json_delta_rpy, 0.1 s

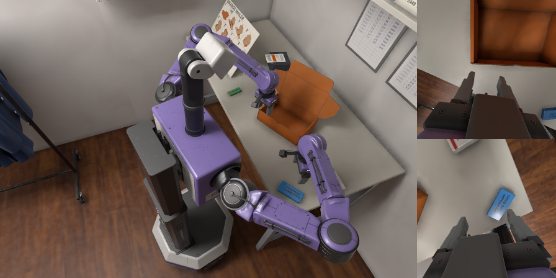R 405 -238 127, 9 -1 -100, -50 -87 -3, 86. L 488 104 137, 17 2 -98, 13 -99 0, 50. Base. Camera -188 -466 1086, 30 48 -82, 86 -52 1

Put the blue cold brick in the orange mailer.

{"right": {"position": {"x": -8.2, "y": -5.4, "z": -9.1}, "rotation": {"roll": 0.5, "pitch": 1.1, "yaw": -8.1}, "grip": 0.97}}
